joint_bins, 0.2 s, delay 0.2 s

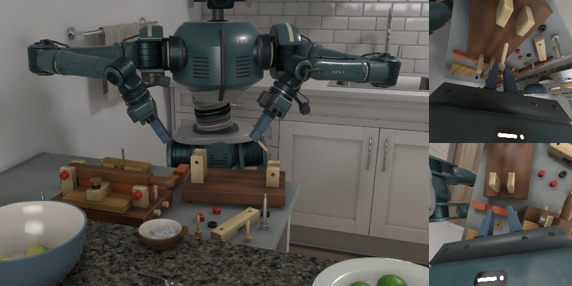R joints 96 70 -97 123 -65 69 -44, 350 -183 165, -10 49 -87, 99 5 -9, 28. L joints 80 50 -79 125 89 -61 -17, 386 57 168, 12 -56 -82, 99 3 13, 13. Torso joints 407. Base. Camera 1574 -176 543, -95 10 -31, 11 99 -1

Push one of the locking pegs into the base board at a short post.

127 122 123 136 110 124 153 65 130 135 127 123 137 120 179 1 128 128 128 128
